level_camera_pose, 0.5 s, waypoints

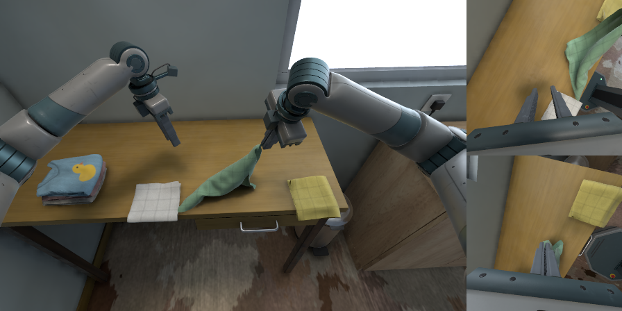R 97 471 454, -15 94 31, 25 34 -90, 2. L -192 509 513, 19 98 -2, 63 -14 -77, 34. Base. Head -3 49. Camera 1488, 0 75 66, 100 0 0
R524618364485594531525534410002 L452627378519598498563486423034 B500500500 E500500

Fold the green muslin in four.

R529621356488596525520527406005 L456627380512599499529495404034
